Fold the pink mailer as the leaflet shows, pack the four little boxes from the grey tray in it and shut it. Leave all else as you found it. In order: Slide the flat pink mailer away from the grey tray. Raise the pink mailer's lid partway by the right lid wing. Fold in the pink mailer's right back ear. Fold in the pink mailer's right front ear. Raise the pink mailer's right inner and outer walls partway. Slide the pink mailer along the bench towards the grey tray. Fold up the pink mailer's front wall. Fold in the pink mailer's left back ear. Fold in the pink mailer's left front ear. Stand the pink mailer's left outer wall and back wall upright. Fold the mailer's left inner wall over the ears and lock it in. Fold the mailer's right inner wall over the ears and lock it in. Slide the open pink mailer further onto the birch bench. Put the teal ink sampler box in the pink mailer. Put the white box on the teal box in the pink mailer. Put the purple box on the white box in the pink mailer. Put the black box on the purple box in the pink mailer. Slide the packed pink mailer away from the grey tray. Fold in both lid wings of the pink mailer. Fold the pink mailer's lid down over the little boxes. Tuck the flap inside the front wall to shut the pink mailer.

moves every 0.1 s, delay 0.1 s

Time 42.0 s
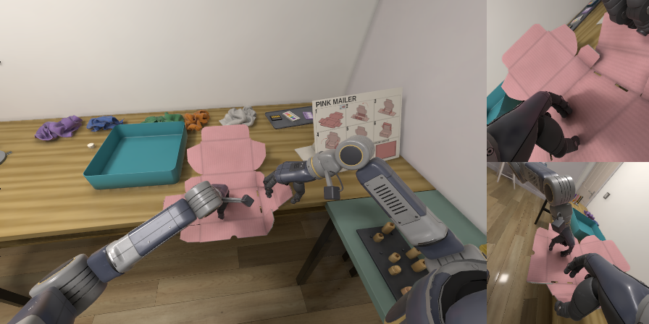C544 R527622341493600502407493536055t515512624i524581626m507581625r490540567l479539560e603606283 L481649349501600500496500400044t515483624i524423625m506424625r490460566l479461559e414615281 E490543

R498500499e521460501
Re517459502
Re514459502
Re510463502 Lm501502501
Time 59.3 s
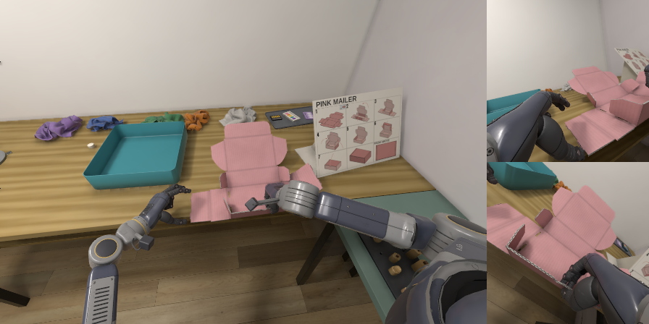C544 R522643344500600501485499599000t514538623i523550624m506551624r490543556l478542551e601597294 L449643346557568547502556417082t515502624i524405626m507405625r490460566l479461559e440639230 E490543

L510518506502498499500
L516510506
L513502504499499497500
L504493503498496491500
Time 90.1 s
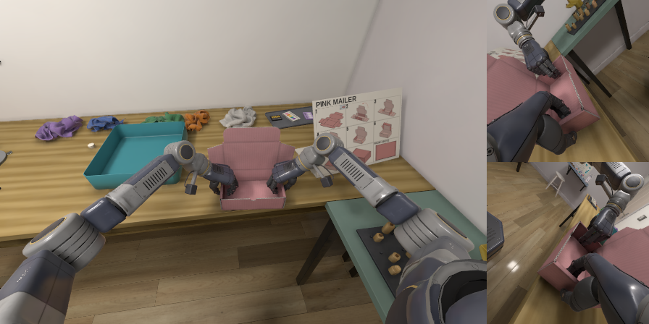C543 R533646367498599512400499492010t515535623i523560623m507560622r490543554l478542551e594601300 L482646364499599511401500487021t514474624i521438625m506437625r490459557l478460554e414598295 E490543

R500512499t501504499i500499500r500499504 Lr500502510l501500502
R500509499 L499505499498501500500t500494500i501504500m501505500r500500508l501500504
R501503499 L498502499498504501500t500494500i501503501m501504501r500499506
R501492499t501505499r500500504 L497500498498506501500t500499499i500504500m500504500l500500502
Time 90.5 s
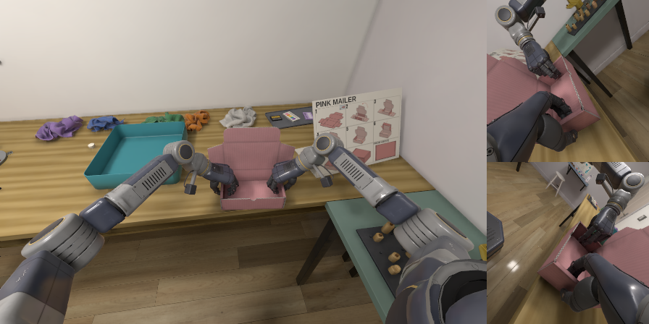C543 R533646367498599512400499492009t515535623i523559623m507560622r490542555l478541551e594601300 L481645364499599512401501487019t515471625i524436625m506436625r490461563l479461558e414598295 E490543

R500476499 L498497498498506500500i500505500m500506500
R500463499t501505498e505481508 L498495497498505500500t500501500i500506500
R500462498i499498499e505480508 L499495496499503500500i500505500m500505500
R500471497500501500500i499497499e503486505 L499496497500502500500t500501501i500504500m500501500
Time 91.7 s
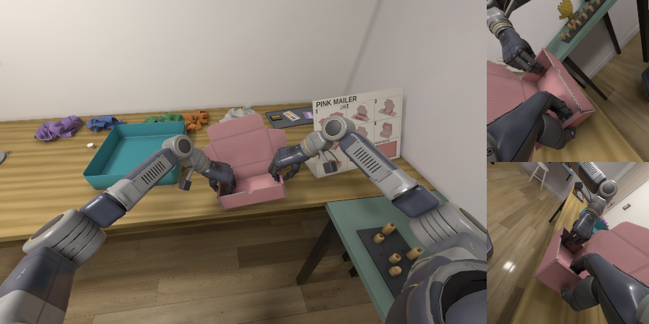C544 R532628365500600510401499512007t515539622i523559624m507562624r490543559l478541551e599595298 L481643362500599510400500497007t515465624i524444625m507444625r491460562l479460555e415596295 E490543

R501497498499519501500i499494497m500494497r500500498 Lr499500497l500499498
R501498498499519501500r500500497
R501498498499520501500t503504498 Lm499507497r500499498l500499498
R501498499499520501500i499496498m499492496
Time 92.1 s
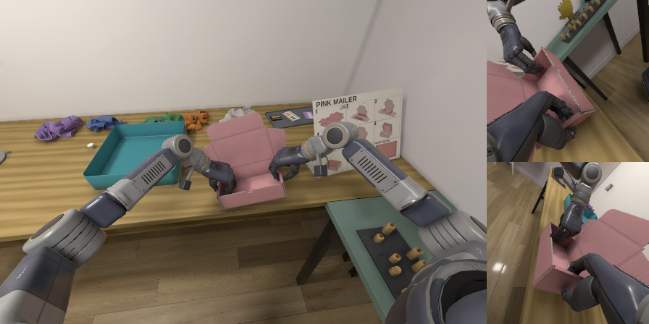C544 R532628364501600508407498538008t513538622i523557623m507563624r490543556l478541551e602596294 L481643362500599510400500497007t515465624i524444625m507444625r490460558l479460553e415596295 E490543

R501498499500520500500m498490496r500499500
R502498499500520500500t505505499r500500501 Lr500499499l500499499
R502498499500520501500t507505499m498488495r500500501e503499497
R502498499499521501500t508506499i500498499m498487494 L496502499500499501500
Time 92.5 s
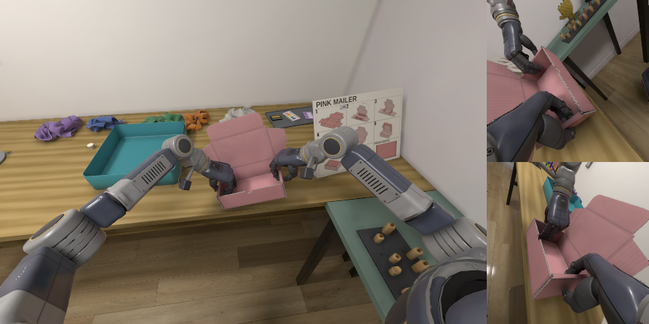C544 R532627363502600506422497562009t511537622i522556622m508565624r490542556l478541551e603597291 L481643362500599510400501497007t515465624i524443625m506443625r490459557l478459551e415596295 E490543

R503498500499521500500t510507499i500499500m498486494 Lr499499499
R503498500500521500500t512508498m497485493
R503498500500521500500t514509498i500501501m497484493
R503498500500521500500t516510497i500503501m497482491
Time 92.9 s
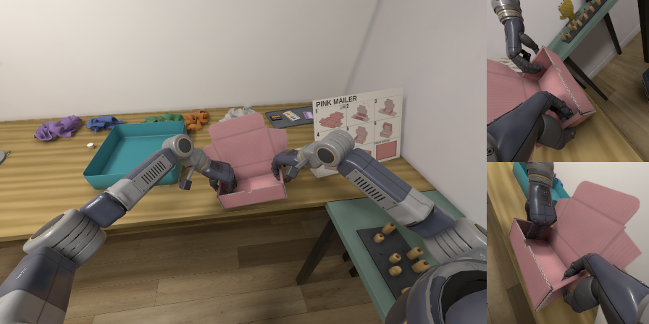C544 R531627362502600504442498581010t508536622i522555622m508566625r490543556l478541551e603598291 L482643362500599510400501497007t514465623i524443625m506443625r490458556l478458551e415596295 E490543

R503497500500521500500t519511497m497481491
R504497501500522500500t521512497m496481490
R504497501500523500500t523513496m495480489
R504497501500523501500t526513495m495479488e492500509
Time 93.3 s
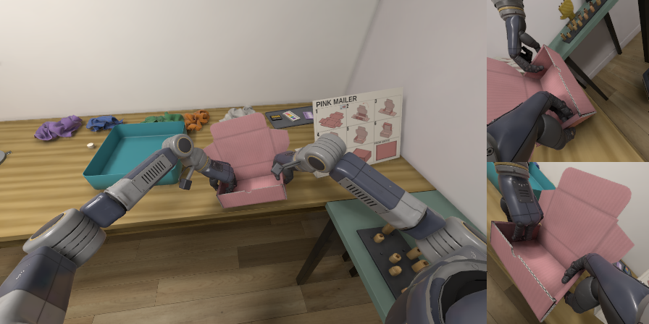C544 R531627361502600502465499594012t504535622i522557623m510565625r490543556l478541551e601599293 L482643363501599510400501497007t514465623i524444625m506443626r490458556l478458551e415596295 E490543

R505496502501524501500t529514495m495479488 Lt503494498r500499500
R506496502501524501500t531516495
R506495503501525501500t533518495m496481487 Lt503494498m500508497
R507494504501526501500t534520495
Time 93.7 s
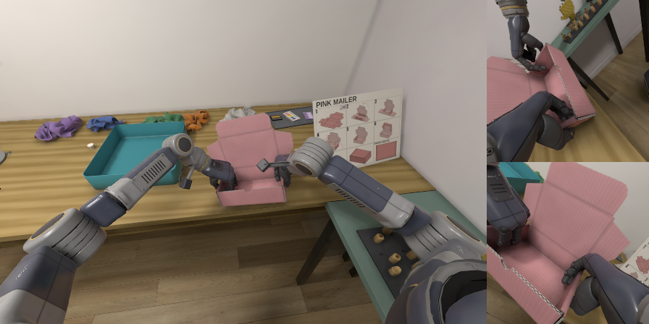C544 R530627360502600500487500599013t498531621i522557623m509561624r490543556l478541551e597600297 L482642363501599511400501497006t513465623i524444625m506442626r490457556l478458551e415595295 E490543

R508494504501526502500t538522495
R509494505502526502500t541523494
R509494506502526501500t541525494e488498513
R510495507502524501500t543526494
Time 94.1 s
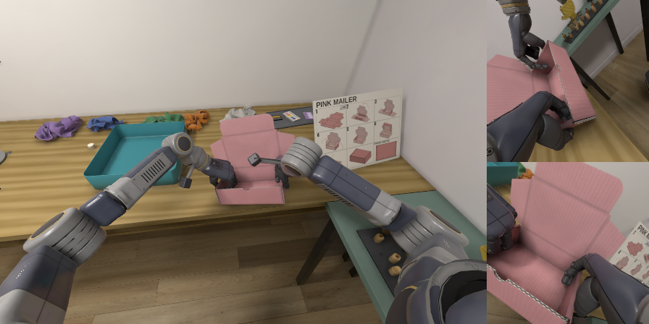C544 R529627359501600498510502599011t493531620i522556622m510558622r490543556l478541551e593601301 L482641364501599512400502497006t511465623i523445624m507441626r490457556l478458551e415595295 E490543

R511496509503520500500t545527493i500502501m495485490
hold
R512496509m495486491
hold
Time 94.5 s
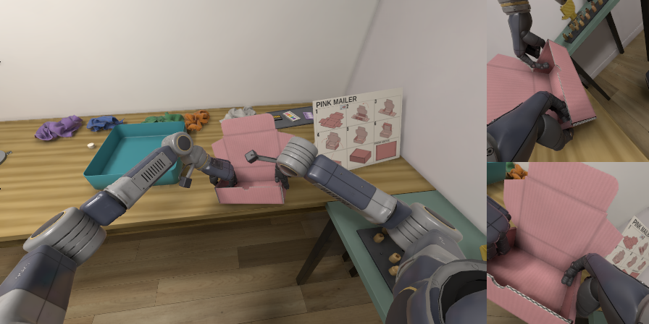C544 R528626358500600498517502599010t491532619i522556623m510558621r490543556l478541551e592601302 L482641364501599512400502497006t510465623i523446624m507441626r490457556l478458551e415595296 E490543

R512497510503514499500m495486492
R512499511503508499500
R511500511503503499500m495487492
R510501511503499499500m495487493
R508502510503496499500
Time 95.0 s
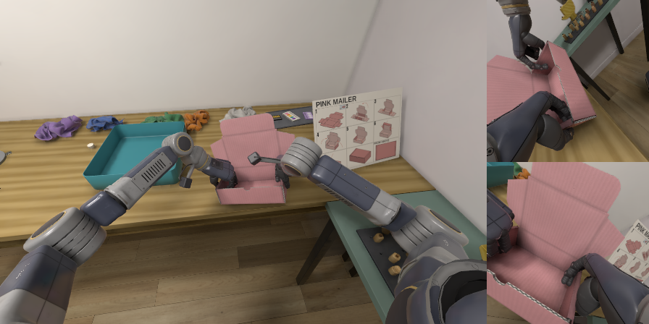C544 R529627359500600499509501600010t492532620i522556623m510558621r490543556l478541551e593601300 L482641364501599512400502497006t511464623i523445625m507441626r490457556l478458551e415595296 E490543

R506502509503494499500i500501500e509498493
R506502509503492500500m495486493
R506503509502491500500
R505503508502490500500
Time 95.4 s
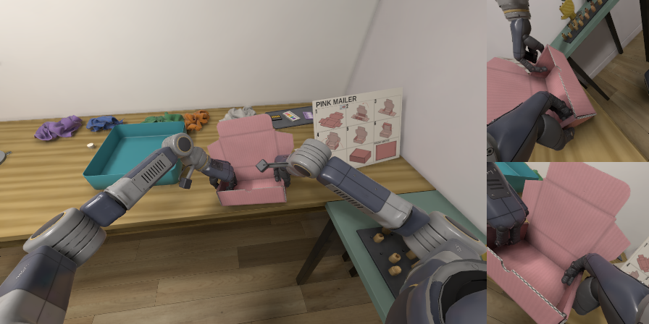C544 R530629361502600501489499599012t496532621i522558623m508560622r490543556l478541551e598600296 L482642363501599511400501497006t512464623i523444625m507442626r490457556l478458551e415595295 E490543

R505503507502489499500
R505504507502488499500 Lm499507497
R505504507501488499500t537528491 Lt502494498
R504504506501487499500t536528490e505495498 Lt501494498
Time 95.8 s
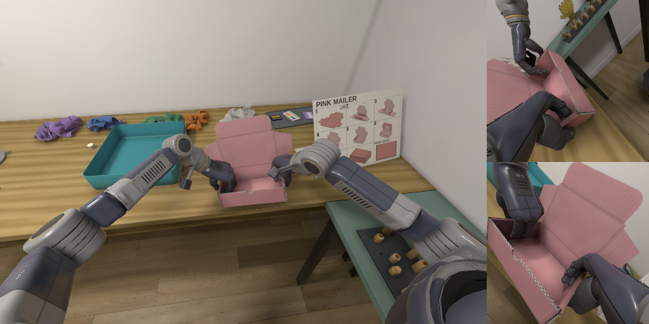C544 R530631363502600503461498592014t500531622i522558623m505560623r490543556l478541551e601600292 L481643363500599511400501497006t514465623i524444625m507443626r490457556l478458551e415596295 E490543

R504504506502486499500t536528490e505495498
R503505506502486499500m500484491e503497499 Lm500506498
R503505506502486499500e501498500
R503505506502486499500t532528489e500498501 L497502498
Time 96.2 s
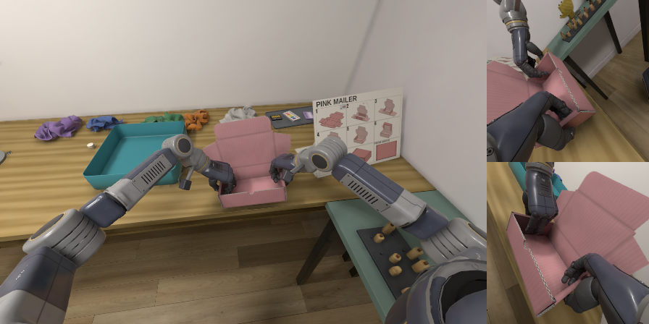C544 R530633365502600504441498581013t504531623i522558623m505561623r490543556l478541551e603598291 L481643363500599510400500497006t514465623i524444625m506443625r490457556l478458551e415596295 E490543

R502506505502485499500e499498503 L498502498499499500500
R501506505502485499500t529528488 L498502499499498500500
R501507505501485500500 L498502500500498500500t499493498m500503498
R500507505501484500500 L499501500500498500500
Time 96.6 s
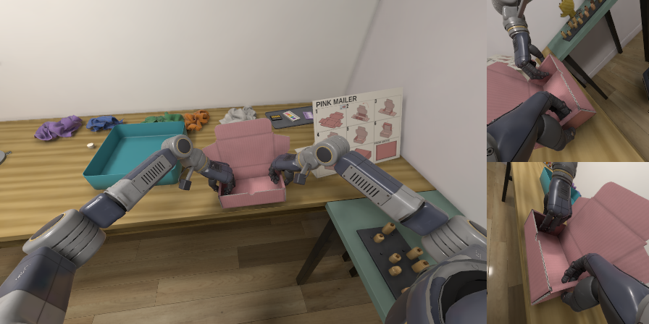C544 R531636367502600506420498560013t511532624i522558623m505561623r490542556l478541551e603597292 L480644363500600510400500495006t514466623i523445625m506445625r490457556l478458551e414596295 E490543

R500507504501484499500 L499502499500497500500
R499507504501484499500m500484491 L500502500
R499508504501483499500 L500502500500498500500
R498508504501483499500t519526487 L500501500500498500500
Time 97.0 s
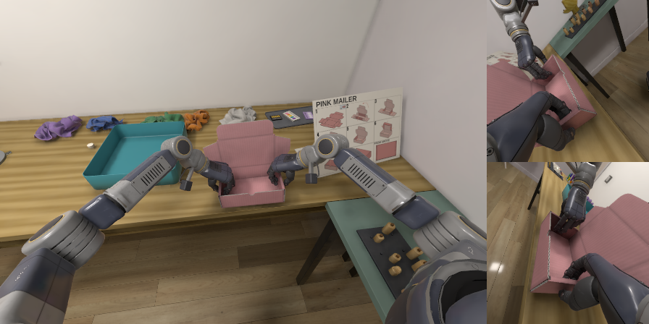C544 R531639368501600508408498539011t516533624i522558623m505560622r490542556l478541551e600597295 L480644364499599510400500492006t513466623i523445625m507444625r490457556l478458551e414596294 E490543

R498507503501483500500t517525488r499500501e490497513 L500501500499498500500t499491498m499503500
R498507503501483500500t514525488e490495514 L500501500499498500500
R498507503501484499500m500487493 L501501500500498500500
R498506503501485499500m500488494
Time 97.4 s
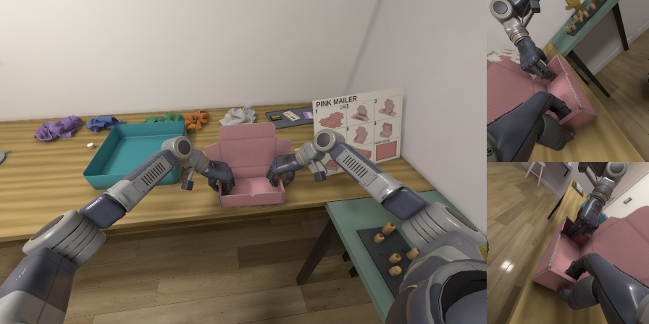C544 R532643370500600509400499509007t522535624i522558623m505557621r490542557l478541551e596596300 L480645365498600510401499488006t512466623i523446625m506444626r490457556l478458551e414596294 E490543

R498505502500486500500t510523489m500489495r501500500 L500500499500499499500m500503498
R498504502500490500500t509522489m501491496
R498502501500495500500t507522490m501492497 L501500498
R498501499t506521490
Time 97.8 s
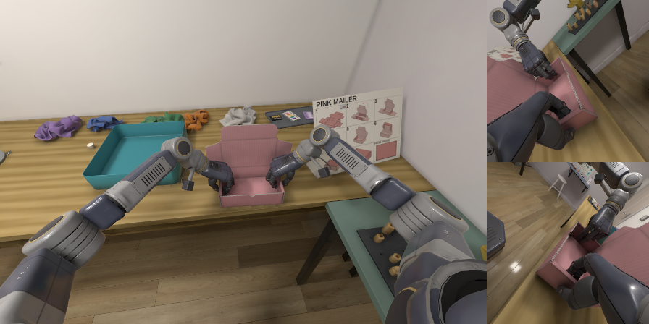C544 R532645371499600510401500488005t524537623i522558623m505556620r490542557l478541551e592595305 L479645365498599510401500487005t512466623i523446625m506444626r490457556l478458551e414596294 E490543

Rt504521490m500493498
Rt503520491m500494499
R498500497500502500500t501513493i500505500m500499500r500499501l501500501
R498501494500504500500t499508495i501508501m500503501r499500503l500500503
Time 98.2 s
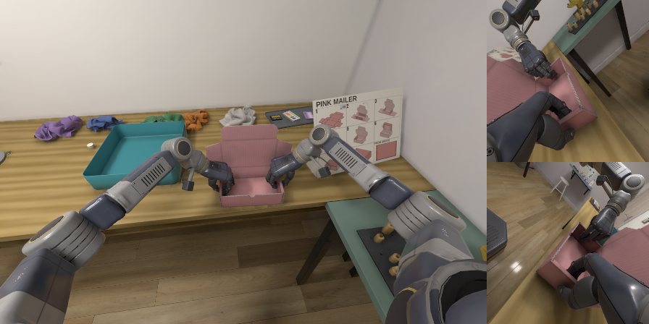C544 R532645371498599510401500486005t524538623i522559623m507556621r491542557l478541551e592595305 L479645365498599510401500487005t512466623i523446625m506444625r490457556l478458551e414597294 E490543

R499502492500505500500t498506496i501509502m500506503r499500504l500499503
R499503492500505500500t497503498m500508504r500499503l501497504
R499504494t495500499m500508503r500499503l501498503 L501501498m500503499
R499507497t495498500m500506501r500499503l501499503 L501504499
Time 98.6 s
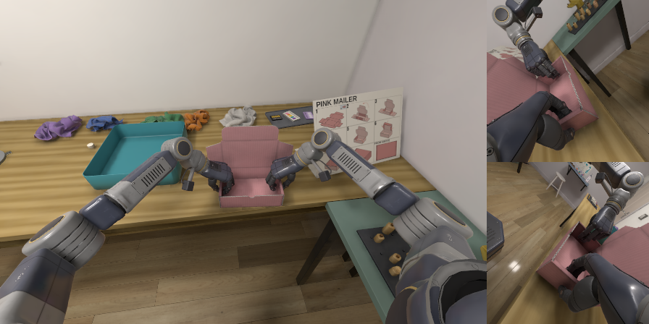C544 R532646369499599511400500492013t522537621i523568625m507562624r490542560l478539555e594597302 L479645365498599510401500487005t512466623i523446625m506444625r490457556l478458551e414597294 E490543

R500510498t495497500r500499504 L501507499t500491497
R501513499t495495501m500502500r500499505 L501510499
R501514499t496494501r500499506l500500502 L501511499t500492498
Rt499493502r500499507 L501511499
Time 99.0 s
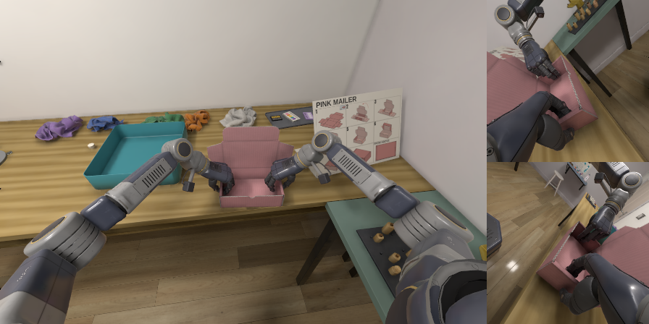C543 R532646370498599512400499493020t516533622i523568625m507568625r490541560l479538558e594598302 L480646366499599511401500487005t511465623i523446624m506444625r490457556l478458551e415597295 E490543

Rt500494502r500500508 Lt504493498m500506497
Rr500500509l501501501
Rr500500510
R501512498r500500511 L500509499
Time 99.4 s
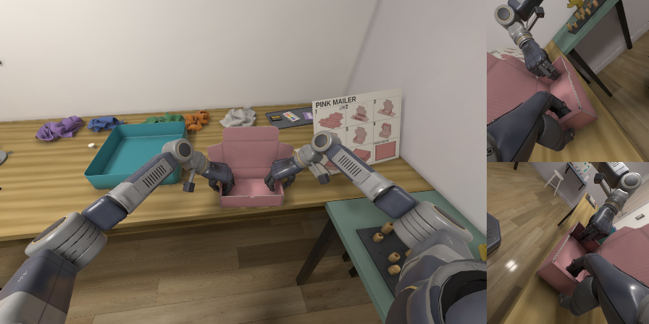C543 R532646371498599513400499493028t514526624i523568625m507569625r490540561l479538559e594599303 L480646367499599511401501487005t512466623i523447624m506445625r490457556l478458551e415598296 E490543

R501507498r500501511 L500506499
R500496498r499501512e501492505 L500503499
R499481499r499503511 L500502499
R499468499498500499500r499502508 L500501498
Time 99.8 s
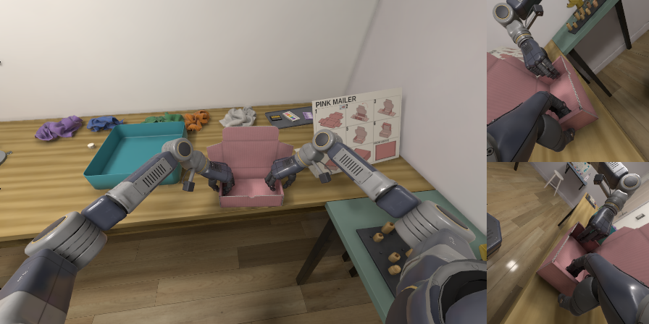C544 R532644369498599512400499493029t514525624i523568625m507569625r490539569l479539560e595597302 L480646366499599511401500487005t513466623i523447624m506446624r490457556l478458551e415597295 E490543

R499462498r500500498
R500469498r500498495
R500482498500502500500r500499495e503490502
R500492499500504500500r500500497
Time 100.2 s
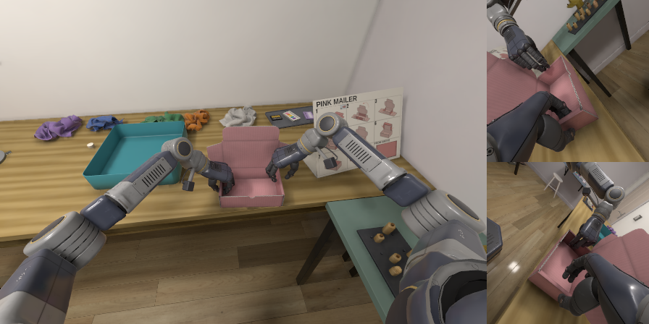C544 R532631369499600510400500493029t514525624i523568625m507569625r490540573l479539560e596591304 L480645365499599510401500487005t513466623i523447624m506445625r490457556l478458551e415597294 E490543

R500496499500507500500r501500498
R499497498499509501500r500500498
R499497498499511501500r500500498
R499497499500513500500r500500498
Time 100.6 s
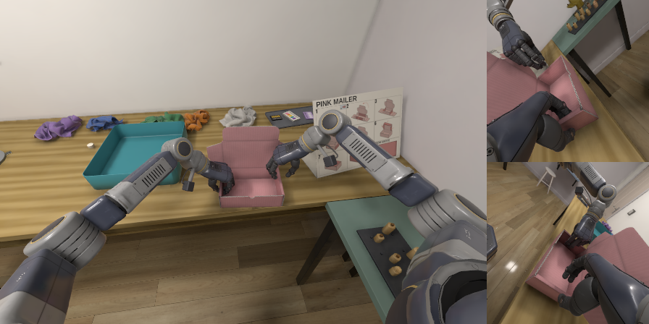C544 R532628368500600510400500501029t514525624i523568625m507569625r490539570l479539560e598590302 L480646365499599510401500487005t513466623i523447624m506445625r490457556l478458551e415597294 E490543

R499497498500515500500r500500498
R499497498499517501500e507500492
R499498498499518501500
R499498498500518501500r500501499
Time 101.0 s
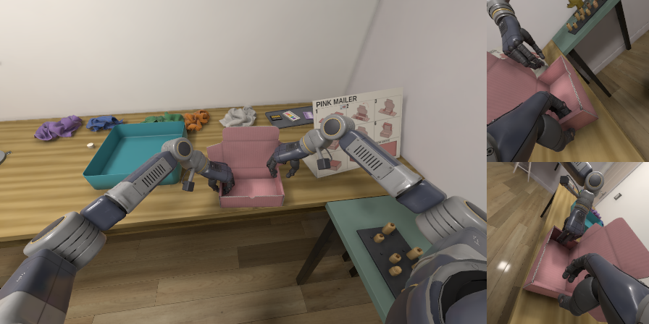C544 R532627368501600508403499525029t514525624i523568625m507569625r490539567l479539560e601591299 L480646365499599510401500487005t513466623i523447624m506445625r490457556l478458551e415597294 E490543

R499498498500518501500
R499498498499518501500e505498495
R499499498499518501500
R499499498499518501500
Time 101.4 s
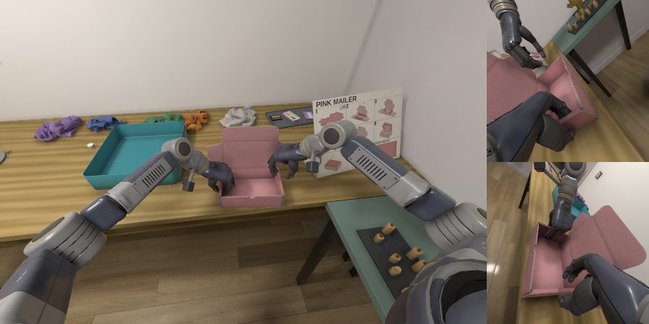C544 R531627368501600507414498551029t514525624i523568625m507569625r490540566l479539560e604591295 L480646365499599510401500487005t513466623i523447624m506445625r490457556l478458551e415597294 E490543

R499498498499518501500
R499499498499518501500e501497500
R499499498499519501500
R499498499500519500500
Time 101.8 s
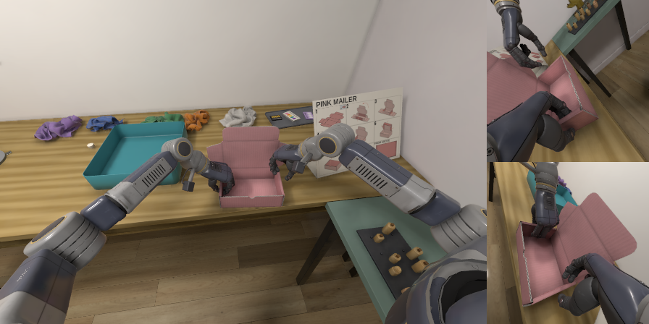C544 R531626367502600505431497572029t514525624i523568625m507569625r490540566l479539560e605590294 L480646365499599510401500487005t513466623i523447624m506445625r490457556l478458551e415597294 E490543

R499499498499518500500
R499499498499518501500
R499499498499518501500
R499499498499518501500e494500508 Lt501492498
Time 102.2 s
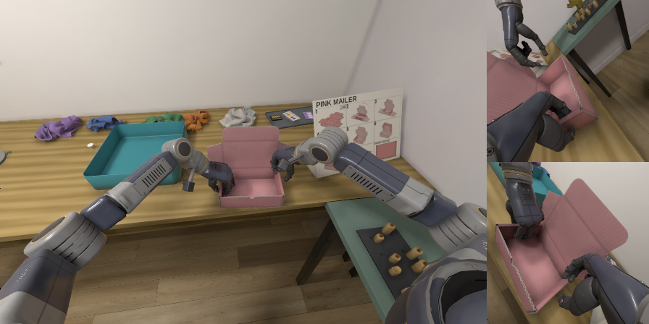C544 R531626367502600504451498587029t514525624i523568625m507569625r490540566l479539560e604591295 L480646365499599510401500487005t513466623i523447624m506445625r490457556l478458551e415597294 E490543

R499499498499518501500
R499499498500518501500
R499499498499519501500
R499499498499519500500
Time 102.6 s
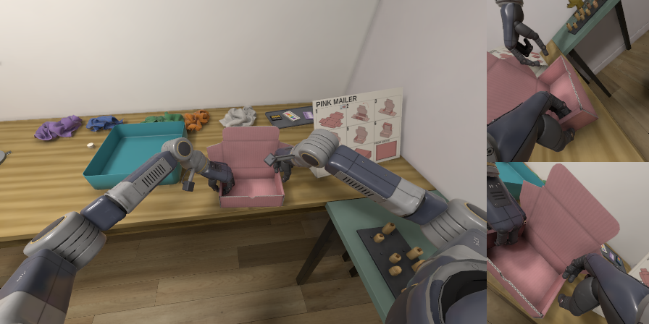C544 R531625366501600503479498598029t514525624i523568625m507569625r490540566l479539560e602591298 L480646365499599510401500487005t512466623i523447624m506445625r490457556l478458551e415597294 E490543

R499499498499518500500e489498513
R499499498499517501500
R499499498499516501500
R500499499499515500500
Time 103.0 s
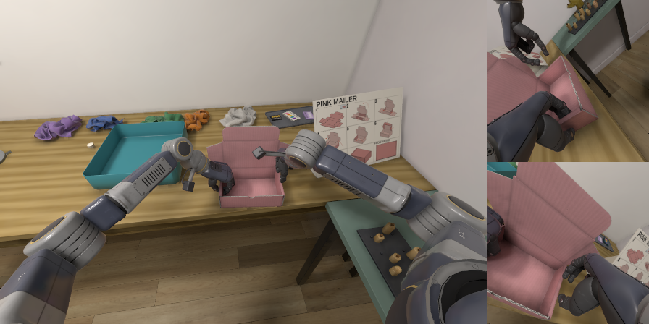C544 R531625366500600501507499600029t514525624i523568625m507569625r490540566l479539560e597591302 L480645365499599510401500487005t512466623i523447624m506445625r490457556l478458551e415597294 E490543

R500499499499513500500
R499499499500510500500
R499499498
hold
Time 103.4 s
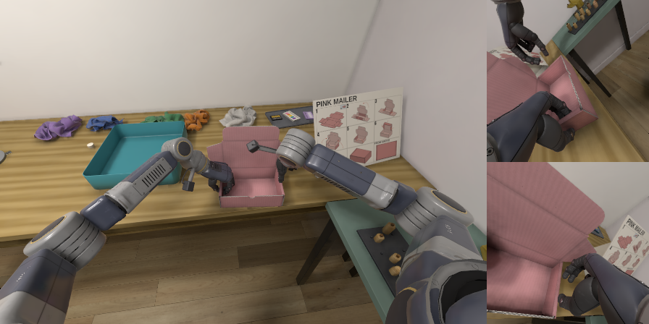C544 R531625365500600500527500596029t514525624i523568625m507569625r490540566l479539560e593592306 L480645365499599510401500487005t512466623i523447624m506445625r490457556l478458551e415597294 E490543

R500499499500500500500
hold
hold
R500497499e500494501 L500502499e502496501
R500493499e500490501 L500503499e502493501
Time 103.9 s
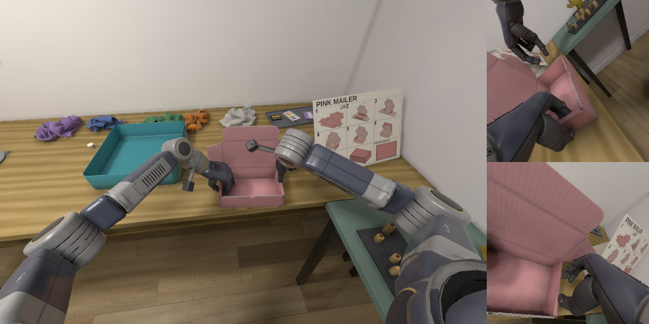C544 R531625365500600500528500596029t514525624i523568625m507569625r490540566l479539560e593592306 L480645365499599510401500487005t512466623i523447624m506445625r490457556l478458551e415597294 E490543

R500489499e500488501 Le504493500
R500486499e499487501 Le505493499
R500484500e499484500 Le506492498
R500482499e499482500 Le507490498
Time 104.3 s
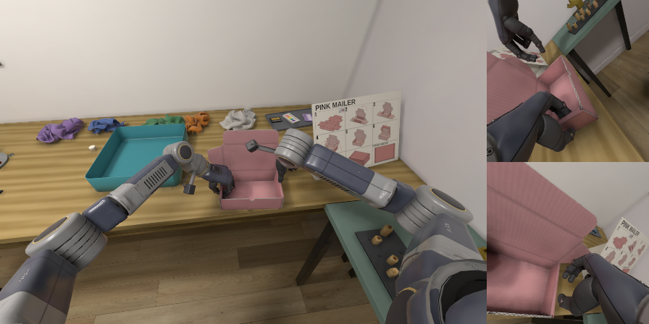C544 R531625365500600500528500596029t514525624i523568625m507569625r490540566l479539560e593590306 L480649365499599510401500487005t512466623i523447624m506445625r490457556l478458551e415597294 E490543

R500481499e499481501 Le507489498
R500480499e499480501 Le507488499
R500480499e499480501 Le508488499
R500481499e499481501 Le508488499
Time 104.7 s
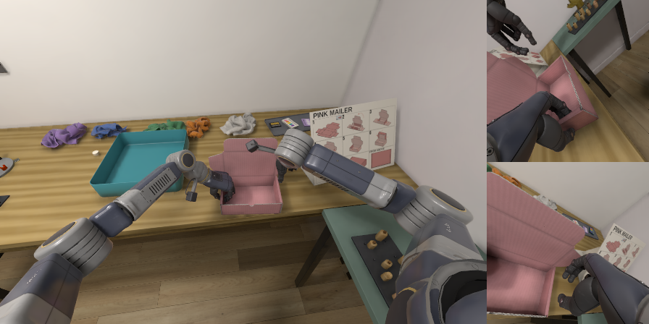C544 R531625365500600500528500596029t514525624i523568625m507569625r490540566l479539560e593590306 L480657365499599510401500487005t512466623i523447624m506445625r490457556l478458551e417600293 E490543

R500482499e499482501 Le508489499
R499484500e499484501 L500502498e508490499
R499487500e499487501 Le507492500
R500490499e499491501 Le506494500
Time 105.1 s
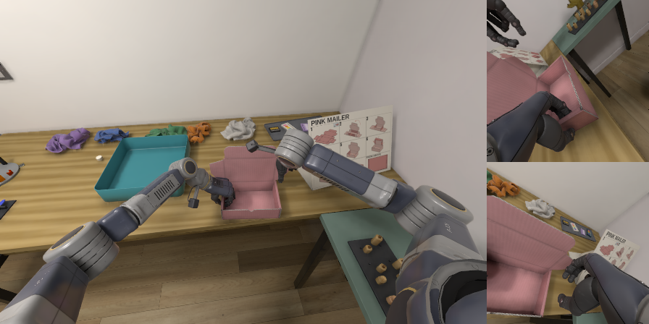C544 R531625365500600500528500596029t514525624i523568625m507569625r490540566l479539560e593590306 L480665365499599510401500487005t512466623i523447624m506445625r490457556l478458551e420603292 E490543

R500493499e499494501
hold
hold
hold
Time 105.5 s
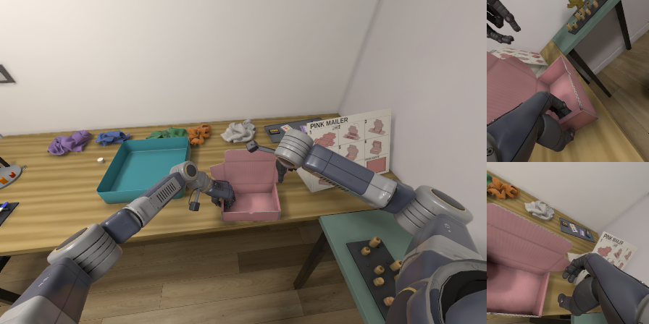C544 R531625365500600500528500596029t514525624i523568625m507569625r490540566l479539560e593591306 L480669365499599510401500487005t512466623i523447624m506445625r490457556l478458551e421605292 E490543

hold
Re504484504
Re509468506
Re507462507
R499499498e506460506
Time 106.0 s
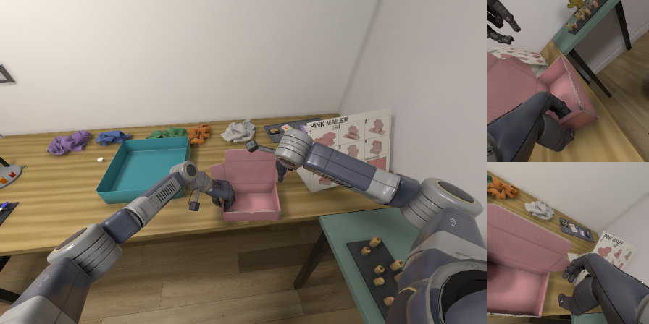C544 R531625366500600500528500596029t514525624i523568625m507569625r490540566l479539560e595585308 L480669365499599510401500487005t512466623i523447624m506445625r490457556l478458551e421605292 E490543

Re502459506
Re500458505
Re495458505
Re492459504
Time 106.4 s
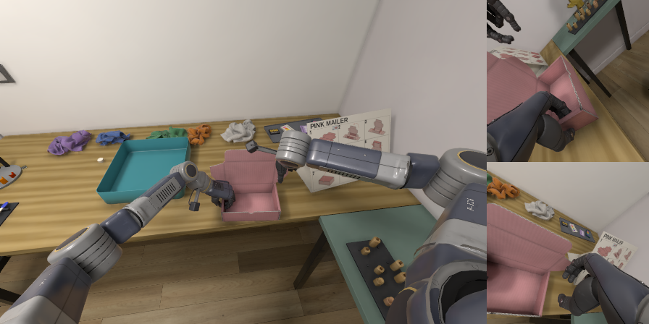C544 R531625365500600500528500596029t514525624i523568625m507569625r490540566l479539560e596567310 L480669365499599510401500487005t512466623i523447624m506445625r490457556l478458551e421605292 E490543

Re492461502
Re490470502
hold
hold
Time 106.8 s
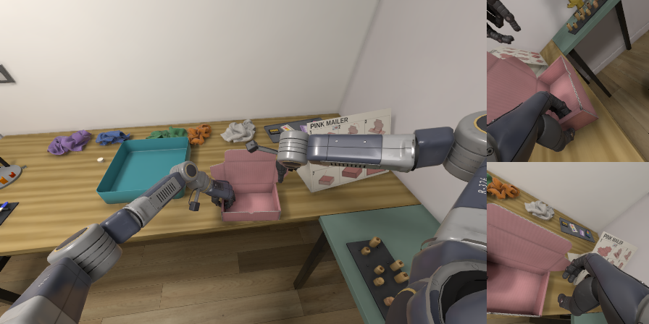C544 R531625365500600500528500596029t514525624i523568625m507569625r490540566l479539560e593550311 L480669365499599510401500487005t512466623i523447624m506445625r490457556l478458551e421605292 E490543

hold
hold
Re501510501
Re505519500
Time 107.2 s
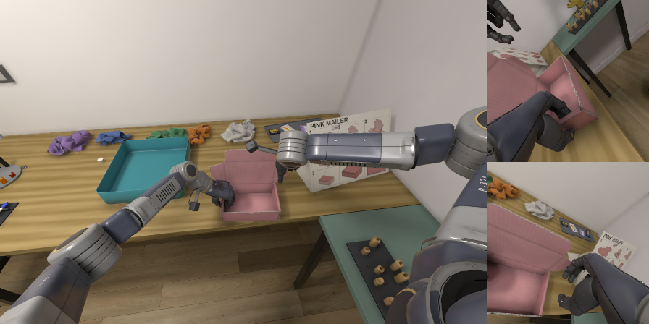C544 R531625365500600500528500596029t514525624i523568625m507569625r490540566l479539560e593550311 L480669365499599510401500487005t512466623i523447624m506445625r490457556l478458551e421605292 E490543

Re505521500
hold
hold
hold
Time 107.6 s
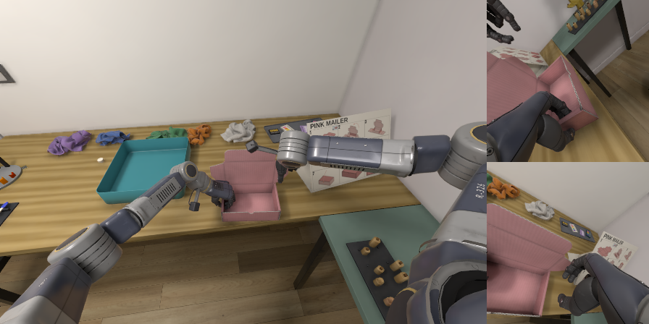C544 R531625365500600500528500596029t514525624i523568625m507569625r490540566l479539560e595556310 L480669365499599510401500487005t512466623i523447624m506445625r490457556l478458551e421605292 E490543

hold
B505498502
B513494506
B522490510
B529487513
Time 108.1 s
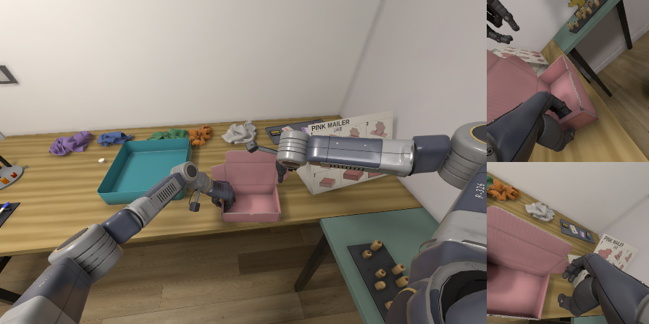C543 R531625366500600501528499596029t514525624i523568625m507569625r490540566l479539560e595556311 L480669366499599510401500487005t513466623i523447624m507445625r490457556l478458551e421605293 E490543

L500502503 B536484515
B542482518
B547480520
B550478522
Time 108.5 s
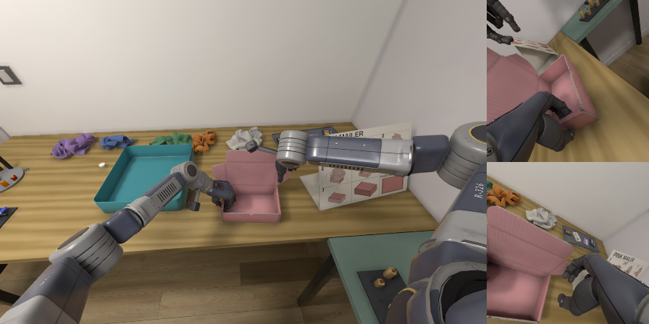C544 R531625366500600500528500596029t514525624i523568625m507569625r490540566l479539560e595557308 L480669365499599510401500487005t512466623i523447624m507445625r490457556l478458551e421605291 E490543

B552477523
B553478523
B552478522
B549479521
